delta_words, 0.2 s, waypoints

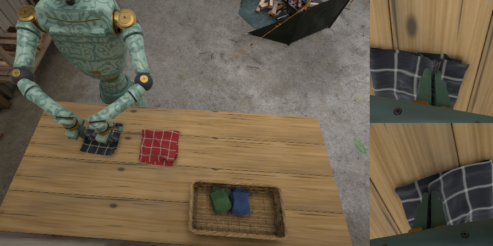R -549 1056 491, -1 100 2, 13 -2 99, 2. L -391 1054 467, 0 100 2, -24 2 -97, 3. Base. Camera 1900, 1 88 48, 100 -1 0

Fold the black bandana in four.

R left 2 down 14 near 8 tipaway 0 close 1 L left 2 down 14 near 9 tipnear 1 open 2 B500500500
